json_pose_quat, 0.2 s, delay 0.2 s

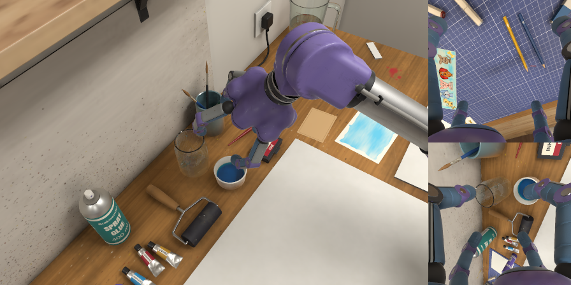R 703 -459 960, 52 -10 -85, -47 80 -38, 106, tips 0 -63 179, 64 0 179, 0 63 179, -63 0 179. L 736 258 892, 0 0 -100, 0 -100 0, 195, tips 0 110 179, 110 0 179, 0 -110 179, -110 0 179. Camera 528 -40 1508, 28 -54 -79, -93 -37 -8
{"right": {"position": [0.703, -0.459, 0.960], "rotation": [0.242, -0.290, 0.917, -0.129], "gripper": 0.106, "thumb": [0.000, -0.063, 0.179], "index": [0.064, 0.000, 0.179], "middle": [0.000, 0.063, 0.179], "ring": [-0.063, 0.000, 0.179]}, "left": {"position": [0.736, 0.258, 0.892], "rotation": [0.001, 1.000, 0.000, 0.000], "gripper": 0.195, "thumb": [0.000, 0.110, 0.179], "index": [0.110, 0.000, 0.179], "middle": [0.000, -0.110, 0.179], "ring": [-0.110, 0.000, 0.179]}}

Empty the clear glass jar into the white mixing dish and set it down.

{"right": {"position": [0.687, -0.460, 0.966], "rotation": [0.238, -0.292, 0.918, -0.124], "middle": [0.000, 0.064, 0.179]}, "left": {"rotation": [0.000, 1.000, 0.000, 0.000]}}
